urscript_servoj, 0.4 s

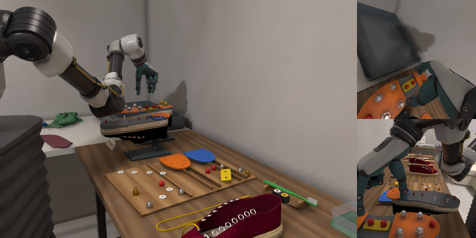R joints 45 23 86 4 -98 25, 578 -439 230, -3 2 -100, 82 -57 -4, 80, tips 15 -1 125, 24 94 126, 7 94 125, -10 41 65, -22 40 58. Torso joints 339. Base. Camera -732 -453 418, 97 -10 -24, -10 -99 -1
servoj([0.7926, 0.4101, 1.4926, 0.0663, -1.7133, 0.4371])
rq_move(43)
set_thumb([0.015, -0.001, 0.125])
set_index([0.024, 0.094, 0.126])
set_middle([0.007, 0.094, 0.125])
set_ring([-0.010, 0.041, 0.065])
set_little([-0.022, 0.040, 0.058])
set_torso([0.339])
set_base([0.000, 0.000, 0.0000])

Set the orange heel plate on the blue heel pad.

servoj([0.6402, 0.7370, 1.6426, 0.7346, -1.6327, 0.0591])
rq_move(42)
set_thumb([0.015, 0.000, 0.124])
set_index([0.023, 0.095, 0.126])
set_middle([0.006, 0.095, 0.126])
set_ring([-0.010, 0.040, 0.066])
set_little([-0.021, 0.039, 0.059])
set_base([0.000, 0.000, 0.0002])
